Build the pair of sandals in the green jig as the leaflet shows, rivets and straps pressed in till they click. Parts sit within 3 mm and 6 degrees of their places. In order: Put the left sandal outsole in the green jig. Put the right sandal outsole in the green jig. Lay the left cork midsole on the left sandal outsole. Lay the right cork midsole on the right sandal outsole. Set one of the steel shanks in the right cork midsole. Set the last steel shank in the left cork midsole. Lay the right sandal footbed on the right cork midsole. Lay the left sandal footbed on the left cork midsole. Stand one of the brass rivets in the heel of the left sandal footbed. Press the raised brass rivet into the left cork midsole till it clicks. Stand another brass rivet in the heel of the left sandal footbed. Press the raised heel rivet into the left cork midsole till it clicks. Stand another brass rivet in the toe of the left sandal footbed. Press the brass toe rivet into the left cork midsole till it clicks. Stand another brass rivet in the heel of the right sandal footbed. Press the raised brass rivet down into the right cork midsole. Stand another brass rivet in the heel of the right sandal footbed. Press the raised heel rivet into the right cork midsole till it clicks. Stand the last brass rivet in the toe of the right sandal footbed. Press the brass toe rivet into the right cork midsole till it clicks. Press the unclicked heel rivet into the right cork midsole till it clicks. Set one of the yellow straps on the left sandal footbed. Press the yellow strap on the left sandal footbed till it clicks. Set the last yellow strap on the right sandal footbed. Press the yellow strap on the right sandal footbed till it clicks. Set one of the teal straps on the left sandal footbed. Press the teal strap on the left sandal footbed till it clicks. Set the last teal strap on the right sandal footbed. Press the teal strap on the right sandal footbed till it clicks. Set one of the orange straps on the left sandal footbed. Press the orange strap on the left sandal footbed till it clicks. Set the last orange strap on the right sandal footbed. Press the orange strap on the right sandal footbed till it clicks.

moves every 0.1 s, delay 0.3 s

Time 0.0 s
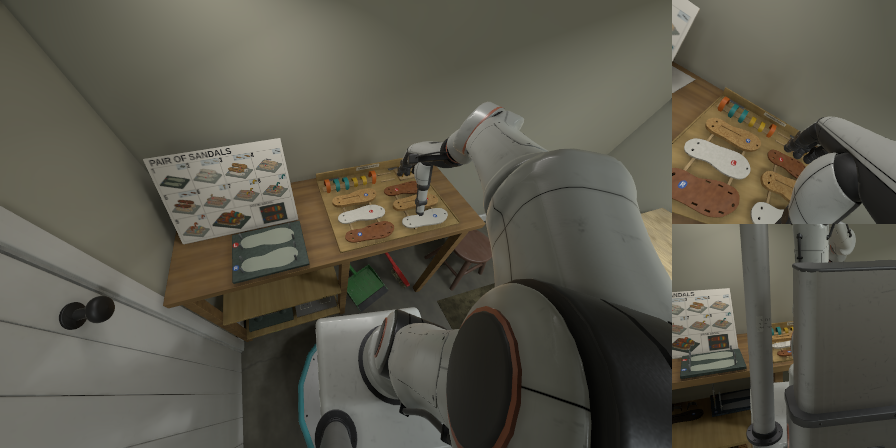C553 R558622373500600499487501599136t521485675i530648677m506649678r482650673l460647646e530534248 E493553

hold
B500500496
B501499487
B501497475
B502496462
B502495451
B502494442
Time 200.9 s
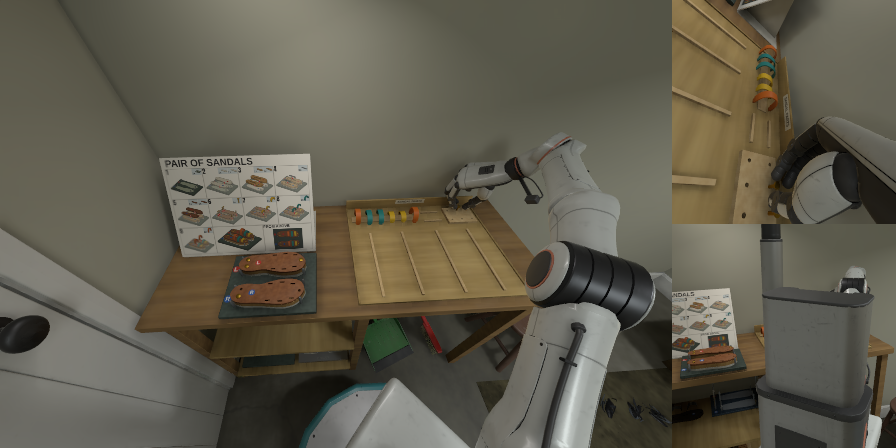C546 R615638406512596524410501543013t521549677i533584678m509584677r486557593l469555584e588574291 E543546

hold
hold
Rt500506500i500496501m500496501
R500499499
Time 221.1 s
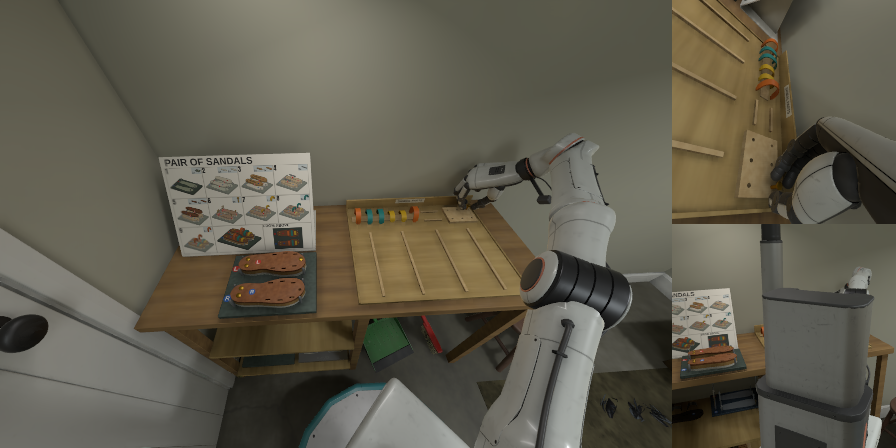C546 R623639406512596524409501542013t521549677i534583678m509583678r486557594l469555585e594584294 E543546

Rt500505500i500495500m500496500
R500499499i500497500m500496500
Rt500505500i500496500m500496500
Rt500499500i500499500m500496500
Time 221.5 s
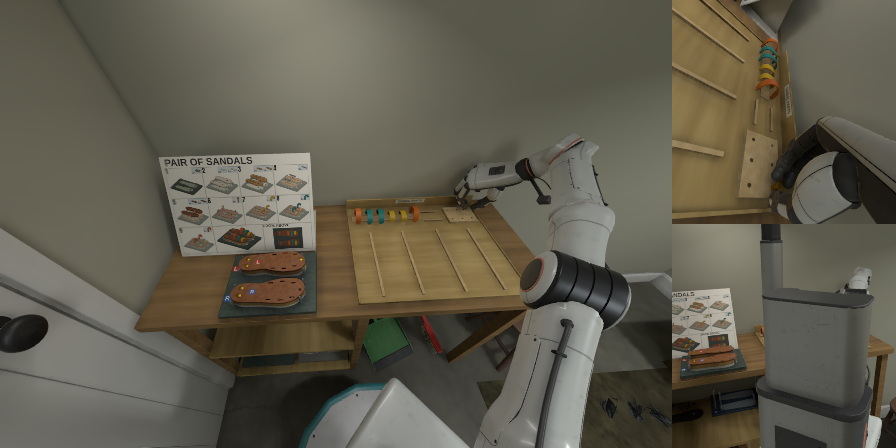C546 R623639407512596524409501542009t521551677i533581678m509582678r486557594l469555585e594584294 E543546

Rt500499500i501500500m500496500
Ri500500499m500495501
Rt500505499i500498500m500500499
Rt501509498i499496499m500499499r500500497l501501497
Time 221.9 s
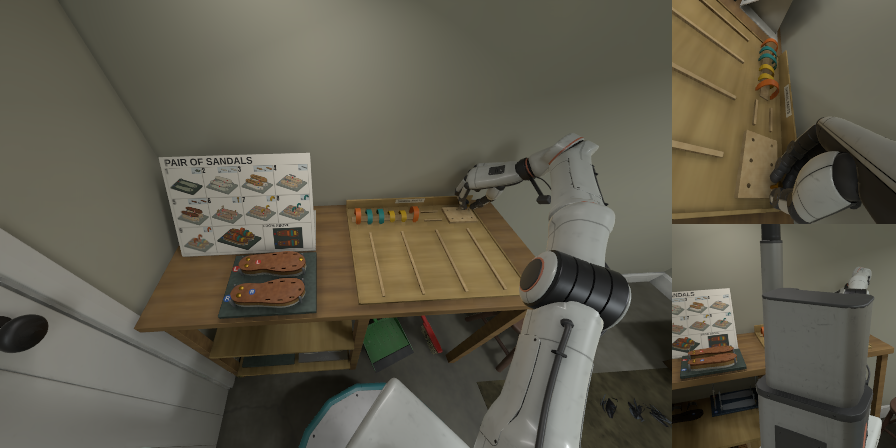C546 R623639407512596524409501542004t521553677i534580678m509577678r486557594l469555585e594584294 E543546

Rr500500496l501501496
Rt501507498i499496499m499498499r500500496
Rr500500496l501501496
Ri499495498m500497498r500500496
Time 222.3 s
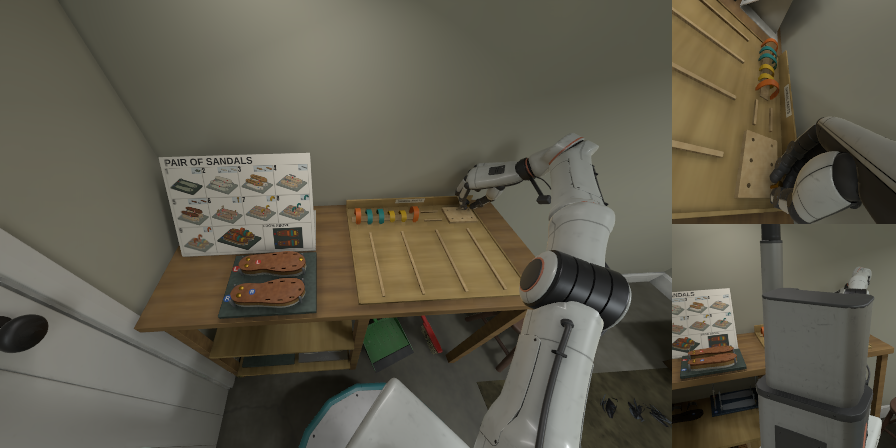C546 R623639407512596524409501542001t521555676i534579678m509576677r486557592l470556583e594584294 E543546

R501498499i499495498m500498499r500500496l501501497
R501495498r500501496l500501497
R500491498t501504499i499496499m500500501r499501496l500501497
R499489498l500501497
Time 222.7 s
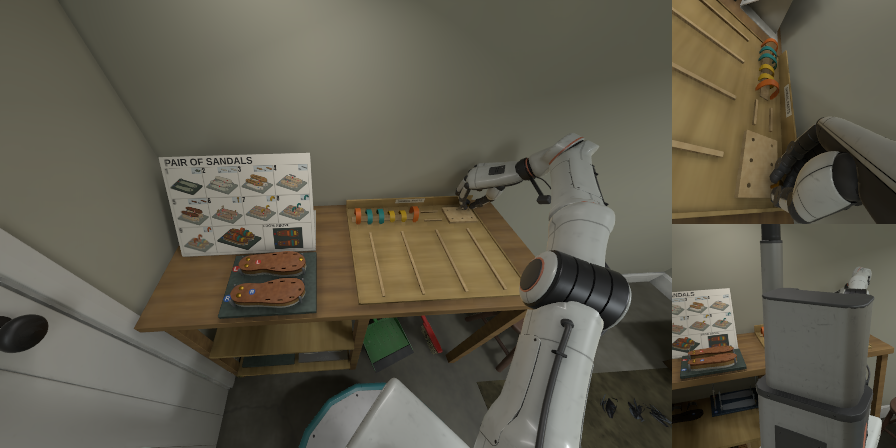C546 R623639407512596524409501542000t521556676i534579678m509575677r486557587l470557578e594584294 E543546

R499485499r499502498
R499479498m500499499
R493475495
R487474491
